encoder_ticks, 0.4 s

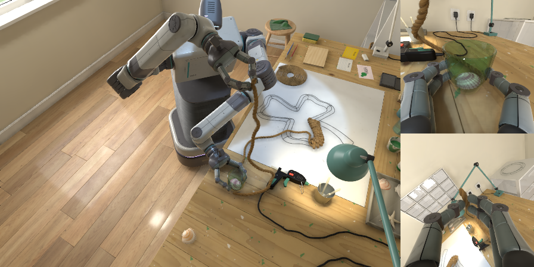R joints 134 29 -57 80 -121 67 -31, 785 -54 511, 92 33 -20, 21 -86 -46, 3, tips 0 -12 147, 12 9 147, -12 8 147. L joints 125 -11 -116 67 -149 88 21, 815 -65 29, 93 34 -17, 34 -94 0, 62, tips 0 42 146, 12 -39 146, -12 -36 146. Torso joints 52. Camera 1262 -301 945, -62 14 -77, 26 96 -4
3578,2375,1401,2955,666,2812,1701,3,0,-12,147,12,9,147,-12,8,147,3469,1921,729,2809,351,3052,2288,62,0,42,146,12,-39,146,-12,-36,146,52

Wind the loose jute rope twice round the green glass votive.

3549,2497,1410,3070,747,2860,1589,0,0,-4,144,12,2,146,-12,2,145,3469,1921,729,2809,351,3052,2288,47,0,25,143,12,-27,145,-12,-22,144,52
